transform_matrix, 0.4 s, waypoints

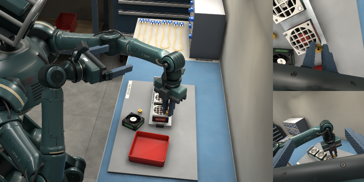R 417 -141 357, 72 69 -7, 68 -73 -8, 110. L 585 -7 70, -2 -1 -100, 80 -60 -1, 14. Base. Camera 563 -1094 917, -7 81 -58, 99 10 2
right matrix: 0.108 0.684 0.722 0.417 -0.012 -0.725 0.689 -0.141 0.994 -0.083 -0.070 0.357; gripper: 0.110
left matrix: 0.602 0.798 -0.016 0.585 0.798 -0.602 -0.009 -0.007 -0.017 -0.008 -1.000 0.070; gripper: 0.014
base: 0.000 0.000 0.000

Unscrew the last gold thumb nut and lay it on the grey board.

left matrix: -0.249 0.969 -0.010 0.586 0.969 0.249 -0.004 -0.007 -0.001 -0.011 -1.000 0.072; gripper: 0.000
